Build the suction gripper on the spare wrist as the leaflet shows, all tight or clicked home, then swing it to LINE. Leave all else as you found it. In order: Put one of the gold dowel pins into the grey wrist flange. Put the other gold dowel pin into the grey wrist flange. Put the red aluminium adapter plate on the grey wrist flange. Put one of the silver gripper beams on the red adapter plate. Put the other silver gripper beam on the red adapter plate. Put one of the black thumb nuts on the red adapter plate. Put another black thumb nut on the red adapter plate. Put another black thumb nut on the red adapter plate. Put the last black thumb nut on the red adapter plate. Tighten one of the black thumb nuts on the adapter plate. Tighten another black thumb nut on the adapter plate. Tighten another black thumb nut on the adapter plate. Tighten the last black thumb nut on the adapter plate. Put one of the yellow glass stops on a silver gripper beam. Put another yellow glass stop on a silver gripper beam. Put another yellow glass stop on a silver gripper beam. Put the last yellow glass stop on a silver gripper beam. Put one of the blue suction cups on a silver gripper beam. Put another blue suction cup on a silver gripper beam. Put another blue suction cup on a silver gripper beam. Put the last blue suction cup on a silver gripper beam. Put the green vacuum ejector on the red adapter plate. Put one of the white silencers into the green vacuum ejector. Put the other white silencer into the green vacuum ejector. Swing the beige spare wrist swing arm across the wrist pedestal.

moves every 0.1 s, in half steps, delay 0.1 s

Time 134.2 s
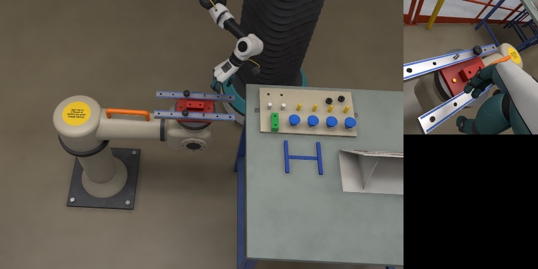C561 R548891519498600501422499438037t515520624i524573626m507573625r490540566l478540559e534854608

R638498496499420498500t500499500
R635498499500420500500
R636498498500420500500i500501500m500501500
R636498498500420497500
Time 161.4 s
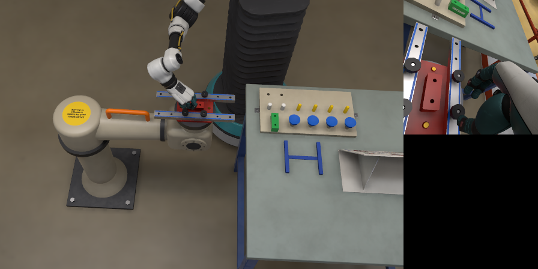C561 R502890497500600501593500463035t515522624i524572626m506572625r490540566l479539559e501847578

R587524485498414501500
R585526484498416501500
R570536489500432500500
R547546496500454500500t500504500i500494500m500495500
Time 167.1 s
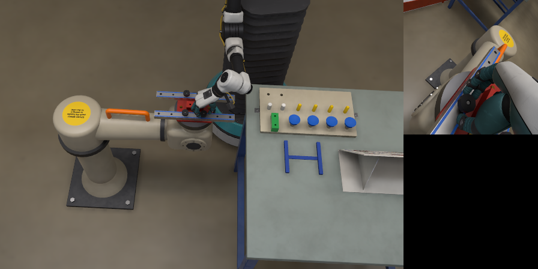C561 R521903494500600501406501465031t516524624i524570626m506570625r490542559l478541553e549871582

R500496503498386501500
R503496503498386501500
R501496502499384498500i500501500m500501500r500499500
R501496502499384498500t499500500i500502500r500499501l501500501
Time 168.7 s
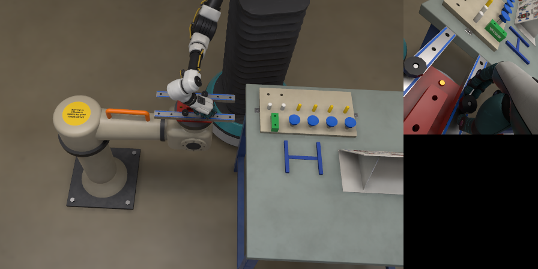C561 R520903494500600499599500513032t515524624i524570626m506570625r491540565l479539560e522847562

R504492505503470500500
R502494506501494502500t500503499i500498499
R501494504501514502500t501512497i499494498m500495498r500501498l500500498
R501496504500542500500t501517496i499492498m500493497r500500497
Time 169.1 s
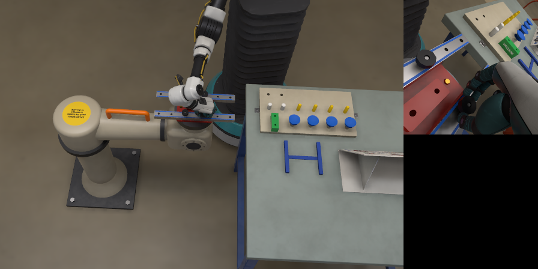C561 R520903494500600500598500521024t515527624i523566625m506567625r491540565l479539559e524844559

R501496504500564500500t501512497i499494499m500494498l501500497
R501496504498580501500t501513497i499493499m499493498r500500497
R503496503500594500500t502512497r500500497l501500498
R504496505499606498500t502511497l500500498
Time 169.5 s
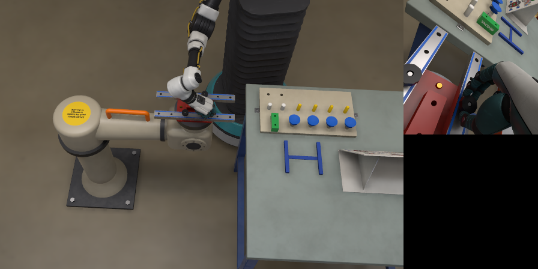C561 R520903494499600500596501471022t515528624i523565625m506567625r491540561l480539556e515856575

R503496503499608498500t502510497i500495498m500495498r499500497l500500498
R503496503499608498500t502506499i500497499m500497499l500500498
R503496503499606498500t502504499i500498499r500501497l500500498
R503496503498606501500i499497499l500501498
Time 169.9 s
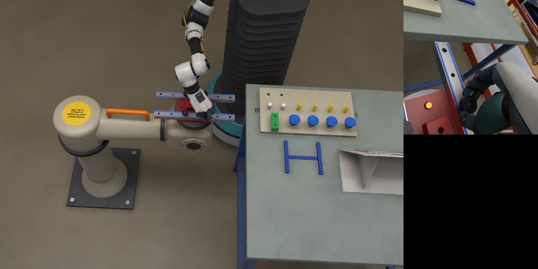C561 R520903494500600500551500414023t515528624i524566625m506568625r490540558l479540554e511864593

R503496503498608501500m500495498
R503496503498610501500t502505499i499496499m500494498r499502499
R503498503500612503500t502507499i499495499m500493498l500501499
R501498502501616502500t502508498i499494498m500492497
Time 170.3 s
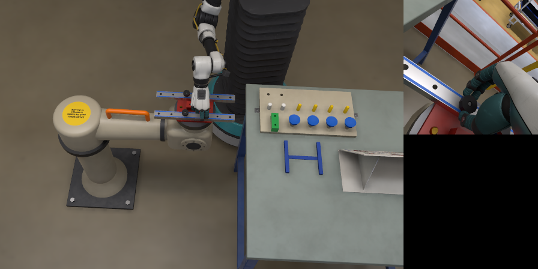C561 R521903494501600500480500402023t516529624i523566625m506568625r490542557l479541552e527873596

R503496503501618502500i499493498r500501499l500501499
R501496504501618502500t500506498r500501499
R501496504503618503500i499494499m500494498
R503496503503618503500
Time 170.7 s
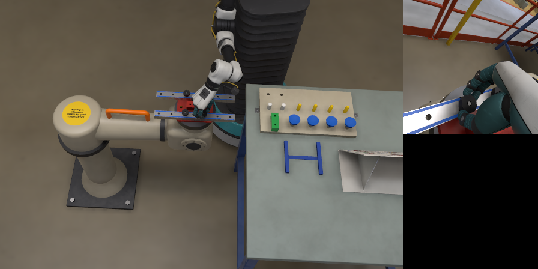C561 R521903494501600499416501446023t517529624i524566625m507567625r490543556l478542551e546873586

R503496503503618503500t499508498m499493498
R502496506501618502500t499509498i499494498
R502496506501618502500
R504496505503618500500m500494498
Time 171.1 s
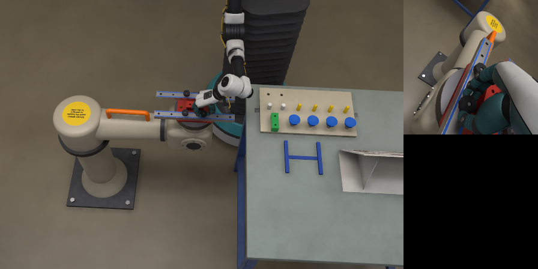C561 R520903493500600498403501524022t517528624i523565625m506566625r490543556l478542551e553862569

R502496506503588500500
R504494507503546500500
hold
R504496507503502500500t499508498i500496499m500495498
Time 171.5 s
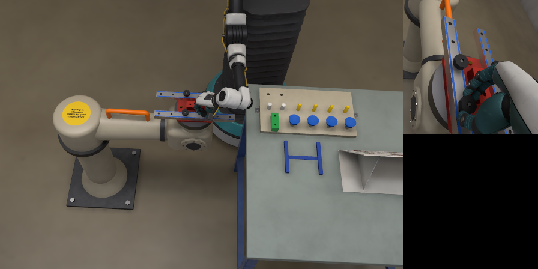C561 R520903493500600499420501559023t516528624i523565625m506566625r490543556l478542551e553853559

hold
hold
R504496505500496500500t499506499i499497500m500497499
R504496505500486500500t500502500i500499500m500499500
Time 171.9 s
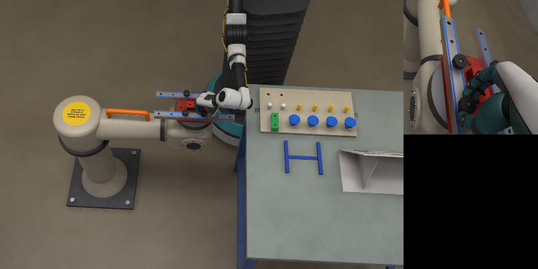C561 R520903494500600499419500559023t517528624i524565625m507566625r490543556l478542551e553852559

R504496505502450499500t500499500i500501500m500501500
R505496506503412500500t500497500i500503500m500503500
R504498505501390502500t499497500i500503500m500503500
R504496505500384503500
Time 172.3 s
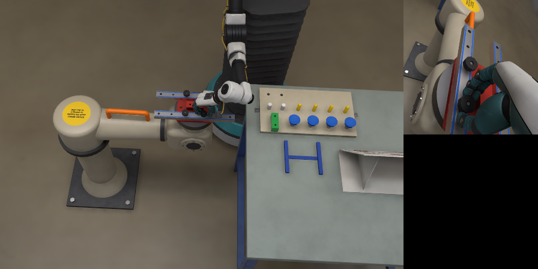C561 R521903494501600500401501514029t517525624i524569625m507569625r490543556l478542551e553864571

R501496504498384501500i500500499
R500496503498384501500
R500498503500386500500
R501496502500386500500
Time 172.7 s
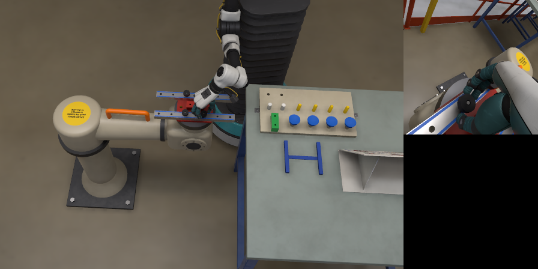C561 R520903494500600500421500439030t517524624i524569625m507570625r490543556l478542551e545873588

R501496502500386500500
R501496502497384500500
R503498503499384498500
R503496503499388498500
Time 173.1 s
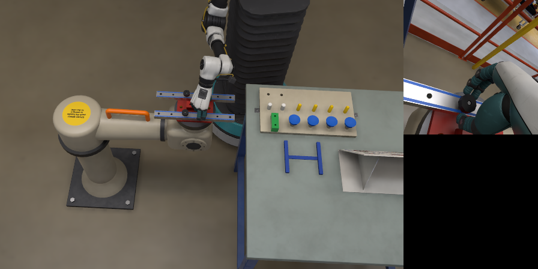C561 R520903494499600500488500401031t517524624i524569625m507570625r490543556l478542551e526873597

R501496502502390499500
R500496500502392499500
R500496500500394497500m500499499
R500496500500396497500
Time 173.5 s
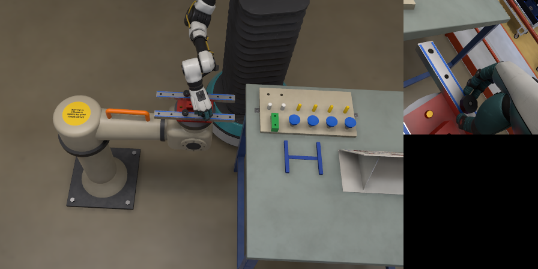C561 R520903494499600500559501419031t517524624i524569624m507570625r490543556l478542551e511864591

R500494500502396499500
R500494500502394499500
R502494499502398499500
R503496500502408499500t499499500i500501501m500501501r500499502l500499501
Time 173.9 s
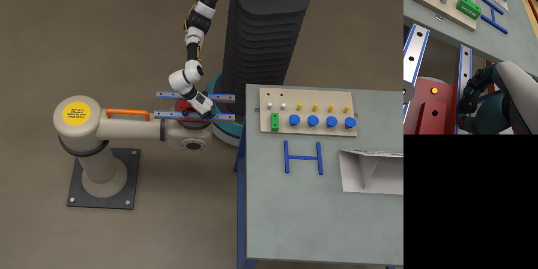C561 R520903494499600499597501477030t517524624i524569624m507570624r490543556l478542551e515855573

R504496502502416499500t498501500m500500501r500497505l501498505
R504494505502434499500t498504500i499497501m500496501r500498510l501497508
R504492505501456502500t499504500i499498500m500498500r500499508
Rt501515496i499492498m499493497r500500503l500500502
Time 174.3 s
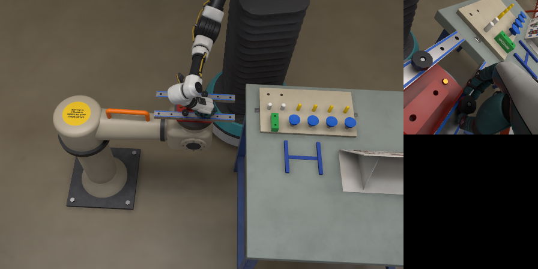C561 R520903494500600499597500523027t515526624i524568626m507568626r490540565l479539558e524844558

R501494504501500502500t502525492i499489497m499490496r500500497l501501498
R501496504500526500500t502520494i499492498m499492497r500500497
R502496506500554500500t501514496i499495498m500495498r500500497l501501497
R502494506500572500500t502513496r500500497
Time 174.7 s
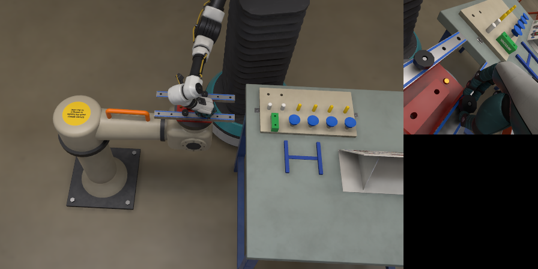C561 R520903494500600500600500508023t515529624i523566625m506566624r490540562l479540556e521848563

R504496505500586500500t502512497i499495499m500496499l500500498
R503496503500598500500t503511497r500500497l500500498
R504494505499606498500t503512497m500494498l500500498
R504496505499608498500t502514497i499493499m500492498r500501497l500501498
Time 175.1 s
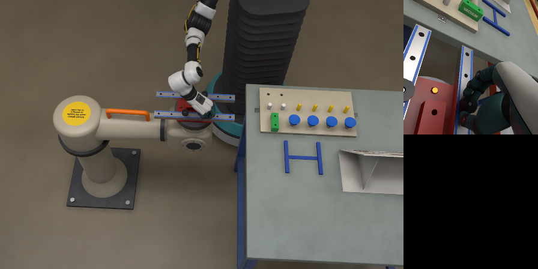C561 R520903494499600501585501447023t514529624i523567625m506567625r490540559l479540553e511859582

R504496502497608500500t502512497m500493498l500501498
R504496502498606501500t502511497i500494498
R503496503498608501500t503508498i500496499m500495499r500501499l500501499
R501496502498610501500t503506499i500497499m500496499
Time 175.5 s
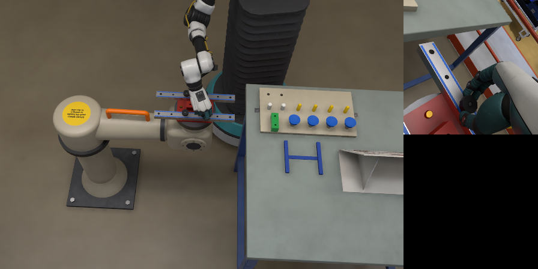C561 R521903494500600500528500404023t514529624i524566625m506568625r490541557l478541551e515868596

R501496502498610501500t503504499i499498499m500496499r499502500
R501498502500614500500t502503499l500500501
R501498502501616502500m500497499r500500501
R501498502501618502500t500504499i500496499m500495498r500499502l501499501
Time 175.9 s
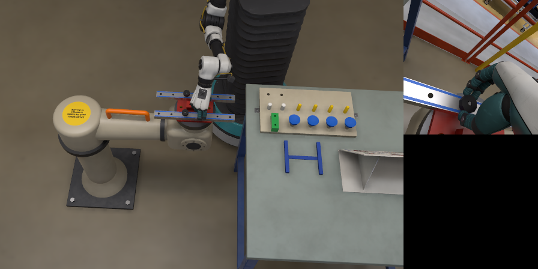C561 R521903494502600500454500411024t516529624i523567625m507568625r490543557l478542552e535874594

R503496503501618504500t500508498i499494499m499493498r500500501
R501496504503616503500t500511497i499493498m499492497r500501499l501500500
R501496504503618503500l500501499
R501496504501618502500
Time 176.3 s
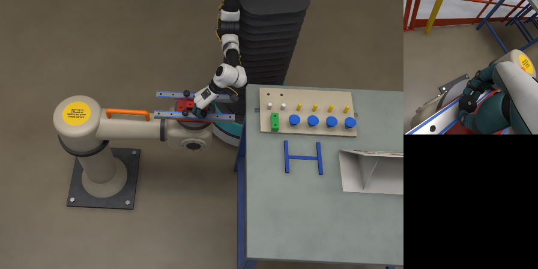C561 R521903494501600499404501472023t516529624i524566625m506567625r490543557l479541552e550870581

R501496504501618502500i499494499r500500499
R501496504503616500500l500500499
R501496504504610502500t499511497
R502494506504574502500
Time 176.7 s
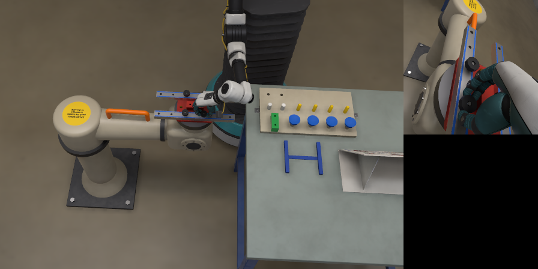C561 R520903493500600499412501548022t516529624i524566625m506567625r490543556l478542551e553856562

hold
Rt499510498m500494499
R504496507500500500500t499509498i499495499m500495499
Ri499496499
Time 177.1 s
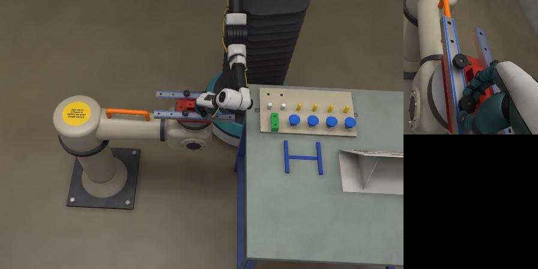C561 R520903493500600500420500560023t516528624i524566625m506566625r490543556l478542551e553852558

Rt498508498i499497499m500497498
R502496506502496499500t499504499i500498499m500498499
R502496506502492499500t499500500i500499500m500500501
R502496506500468500500t500498500i500502500m500502500
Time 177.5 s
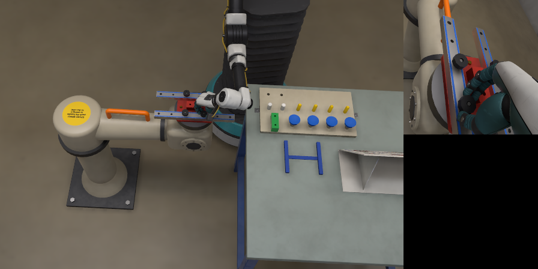C561 R520903494500600500419500559024t517527624i524566625m506567625r490543556l478542551e553852559

R504498505500430500500t499496500i500504500m500504500
R504498505500398500500
R501496504498386501500i500502500m500503500
R500496503498386501500t500499500
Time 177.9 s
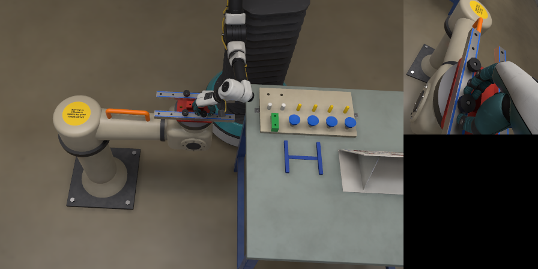C561 R521903494501600500400501503032t516523624i524570625m506570625r490543556l478542551e552866573

R500496503500384503500r500498502l500499501
R501496502500384503500t499499500r500499504l501498505
R501496502498384501500
R501496502499384498500r500501505l500499503
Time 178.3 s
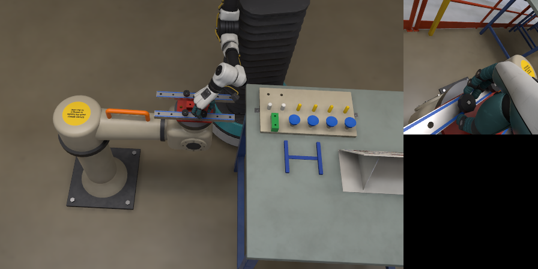C561 R521903494500600500428500431033t515523624i524570625m506571625r490541560l479540555e543874589

R500496503499386498500r500499505l500500502
R501496502499386498500
R501496502500386500500r500499503l500500502
R501496502500388500500i500501500
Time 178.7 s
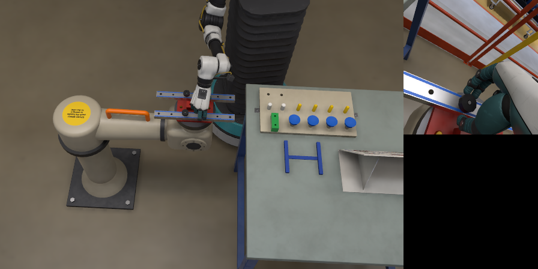C561 R520903494499600500498500400033t515522624i524570625m506571625r490540565l478540557e523872597

R501496502500392497500l500500502
R500496500500396497500
R500496500500396497500
R502494499500394497500l501500501
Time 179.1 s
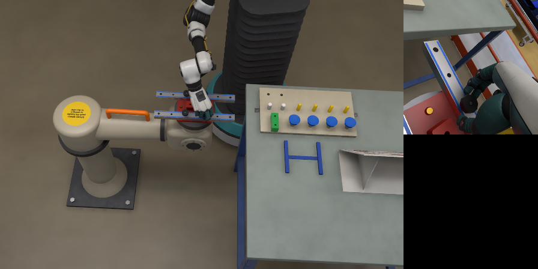C561 R520904495498600500565501424034t515522624i524571625m506571625r490540566l478540559e511863590

R502494499502394499500
R500494500502394499500
R503494500502402499500l500499501
R503494500502414499500
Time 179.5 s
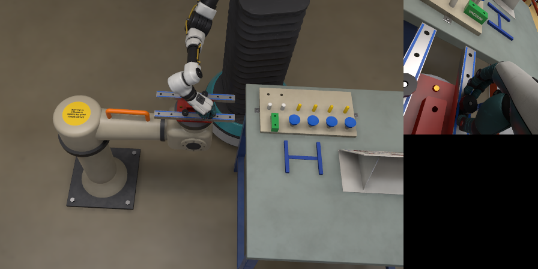C561 R520903494499600499599501485034t515522624i524571625m506571625r490540566l479539559e517854571

R504494502503424500500t500505500i500496500m500495500
R504494505503446500500
R504492505503468500500i500496500
R502494506501492502500t500503500i500499500l500500499
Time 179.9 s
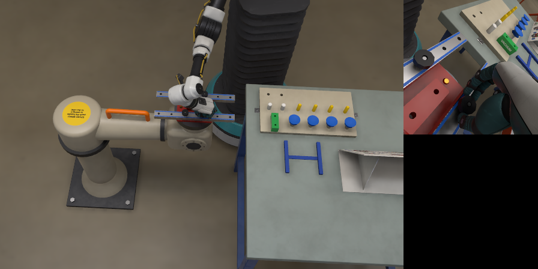C561 R520903494500600500597500524026t515526624i524568625m506567625r490540566l479539560e525843557

R502494506500512500500t501509497i499497499m500496498r500500498l501500498
R501496504500540500500m500497498r500500497l501500497
R501496504500564500500t501505498i500499499m500499499
R501496504500578500500t501506499i500498500m500498500r500500497l501500497
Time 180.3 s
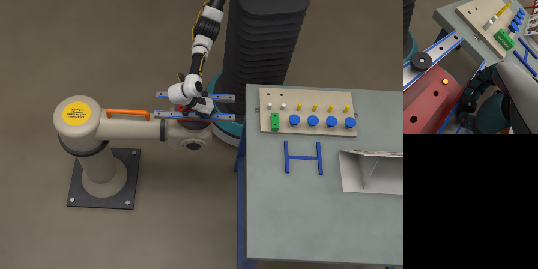C561 R520903494499600500600501502024t515528623i523567625m507567624r490540563l479539557e520850565

R502496506500592500500t501510498i500495499m499495499r500500497
R504496505499604498500t502516496i499492498m499492497l500500497
R504496505499608498500t503517495i499491498m499491497r500500497
R504496505499608498500m500490497l500500498
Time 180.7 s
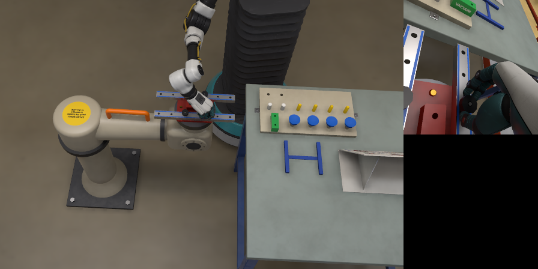C561 R520903494499600500580501440022t514529624i524566625m506566625r490540560l479539554e511860585

R504496505499608498500t504515496m500491497r500501497l500501498
R505496503497606500500t503513497i499493498m500492497
R504496502498606501500t503511498m500493498
R503496503500610500500t503509498i499494499m500494498r499501499l500501499
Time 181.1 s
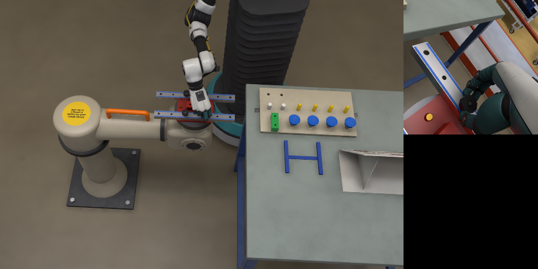C561 R520903494500600500520500402022t514529624i524566625m506567625r491541557l479540552e517869596

R503496503500614500500t503507498i499496499m500495498
R503496503501616502500t502505499i499497499m500496499r499501499l500501499
R504496502500618503500t501503499m500497499r500501499l500501500
R504496502500618503500t501502499m500496499r500501500
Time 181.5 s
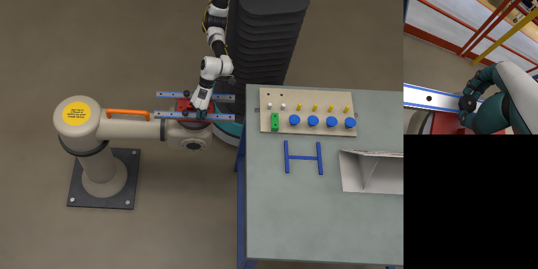C561 R520903494501600500445500416024t516529624i524568625m506567625r490542556l478541551e537875593

R503496503501618502500t501503499i499495499m500495498
R503496503501618502500t501506499i499494499m500494498
R503496503501618502500t500509498i499493499m500493498
R503496503501618502500t500511497i499492498
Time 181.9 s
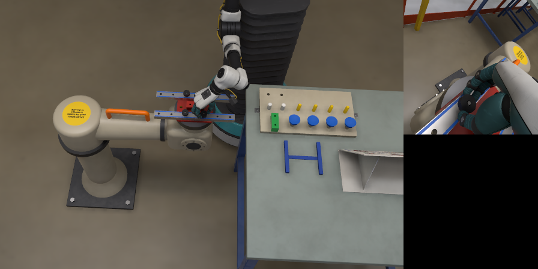C561 R521903494501600499402501481023t516529624i524567625m506566625r490542557l478541552e551869579

R503496503501616502500t500510497i499493498m500495498r500501499
R503496503501614502500t500508498i499495499l500500499
R503494503501592502500t500507499i499496499m500497499
R501494504503554500500
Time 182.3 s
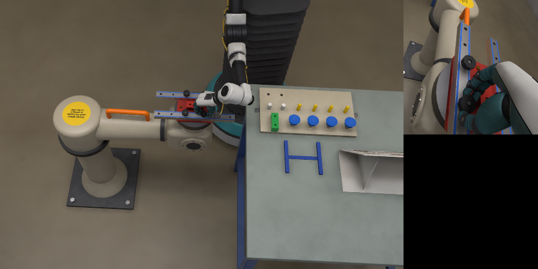C561 R521903494500600499415500553023t516528624i524567625m506565625r490543556l478542551e553854561

hold
R501496504500502500500t499506498m500497499
Rt499505498i499497499m500498499l501500501
R503496503t499504499i500498500m500499500r500500501
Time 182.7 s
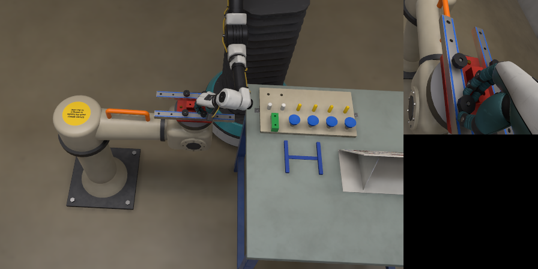C561 R521903494500600500420500560023t516527624i524567625m506565625r490543556l478541551e553852558

R503496503500496500500t500502500i500499500l500500501
R503496503500488500500t500500501i500501500m500501500r500500499l500500499
R501496502499452498500t500497500i500503500m500503500r500500499
R503496503499414498500t500496500i500504500m500505500l500500499
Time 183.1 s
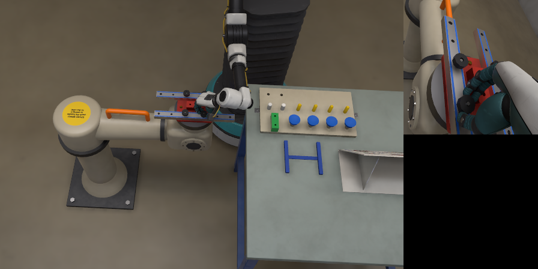C561 R521903494500600500413500549026t516526625i524569625m506566625r490543556l478541551e553855561

R503496503498392501500
R501496504498386501500i500501500m500502500
R500496503498386501500t500499500m500501500r500498504l501498502
R500496503498386501500t499499500r500499504l501498505
